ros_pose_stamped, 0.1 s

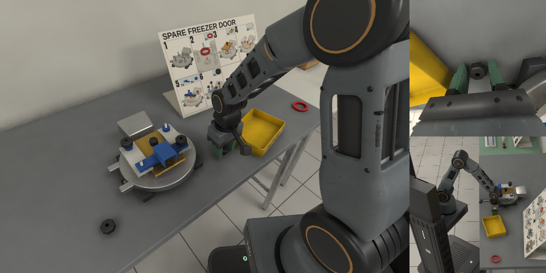R 204 -333 19, 0 -1 -100, 84 55 0, 40. Base. Camera 311 108 529, -8 -70 -71, -100 9 2
pose: {position: {x: 0.2036, y: -0.3334, z: 0.0193}, orientation: {x: 0.476, y: 0.879, z: -0.002, w: 0.002}}
gripper: {position: 0.0401}
base: {forward: 0.0000, left: 0.0000, turn_left: 0.000}

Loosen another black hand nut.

pose: {position: {x: 0.2049, y: -0.3329, z: 0.0423}, orientation: {x: 0.522, y: 0.853, z: -0.002, w: 0.002}}
base: {forward: 0.0001, left: 0.0000, turn_left: 0.000}
